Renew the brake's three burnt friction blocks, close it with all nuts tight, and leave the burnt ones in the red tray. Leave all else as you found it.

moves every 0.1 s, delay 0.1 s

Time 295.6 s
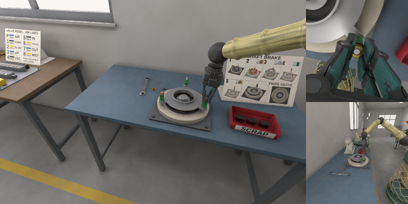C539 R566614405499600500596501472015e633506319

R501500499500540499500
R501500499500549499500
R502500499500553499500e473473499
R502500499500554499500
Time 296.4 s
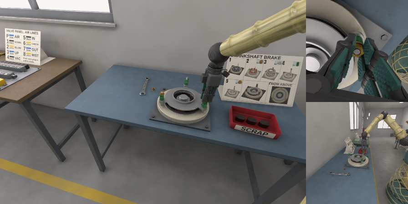C539 R566614405499600501488500401015e614488318

R502500499499554499500
R502499499499554498500
R502499499499554498500e452481503
R502499499500554498500
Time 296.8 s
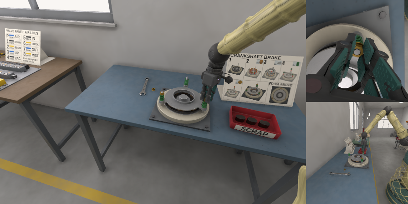C539 R566614405499600500421499439015e595477319

R502499499500554498500
R502499499500554498500
R502499499500554499500
R502499499500554499500
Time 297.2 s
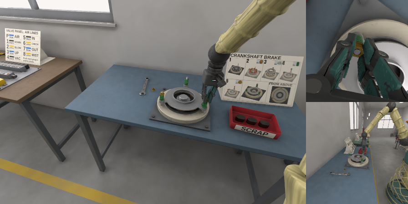C539 R566614405499600500401499513015e576472320

R502499499499554498500e450496506
R501499499499554498500
R501499499500554498500
R501499499500554498500
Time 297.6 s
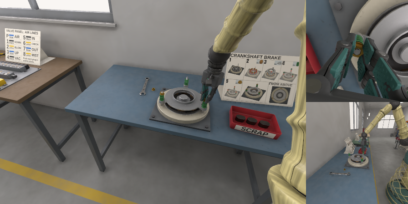C539 R566614405499600500440499580015e557470322

R501499499500554499500
R501499499500554499500
R501499499500554499500
R501499499499554498500
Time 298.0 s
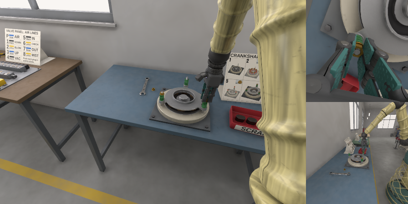C539 R566615405499600501514500599015e537472325

R501499499499554498500
R500499499500553499500e455519507
R500499499500554499500
R500499499500554499500
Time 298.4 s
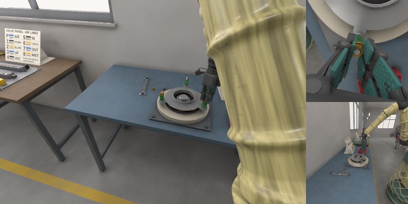C539 R566615405499600500581501559015e518479328

R500499499500553498500
R500499499500552498500
R500499500500545499500
R500499500500534499516
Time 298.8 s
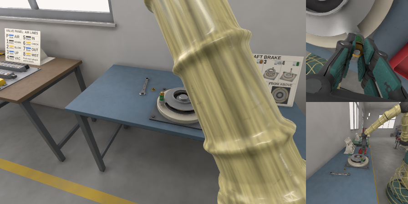C539 R566615405499600500599501486015e501489331

R500499500500519499500
R500500499
R500500499500501500500
hold
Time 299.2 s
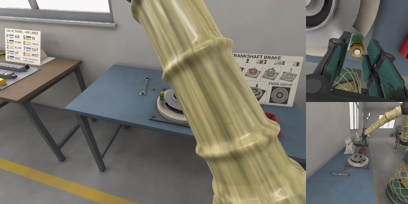C539 R566615405500600500593500463031e495493332

hold
hold
R500500500500487500500
R500500500499472500500
R501499500499460500500
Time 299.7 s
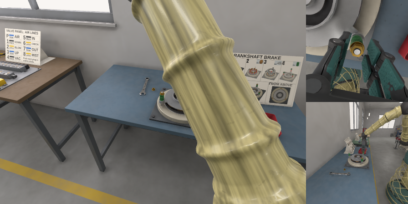C539 R566615405500600500595500469031e496492332

R500500500500452500500
R500499500500448500500
R500499499500448500500
R500499499500447501500
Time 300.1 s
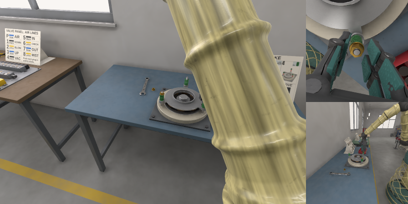C539 R566615405500600500593500536031e509484330

R500500500500447501500
R500499500500447500500
R500499500500447500500
R500499499499447500500
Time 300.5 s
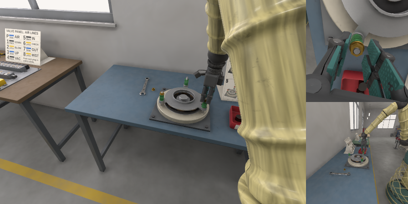C539 R566615405500600500540500592031e526475327

R500500499499448500500
R500500500500448500500
R500500500500448501500
R500499500499448501500e549497495
